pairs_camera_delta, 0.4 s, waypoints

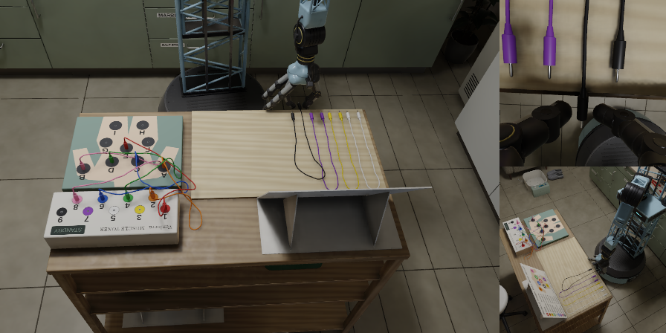R 183 -234 1650, -4 73 68, -100 2 -9, 23, tips 0 -24 176, 30 121 160, 0 22 178, -30 125 157. Base. Camera 1970, 6 -60 -80

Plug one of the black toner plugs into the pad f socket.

position x=+0 y=+1 z=+1 grip=-4 thumb thumb_x=+0 thumb_y=+3 thumb_z=+0 index index_x=+0 index_y=+4 index_z=-3 middle middle_x=+0 middle_y=-3 middle_z=+0 ring ring_x=+0 ring_y=+0 ring_z=+0 | base forward=+0 left=+0 turn_left=+0.0
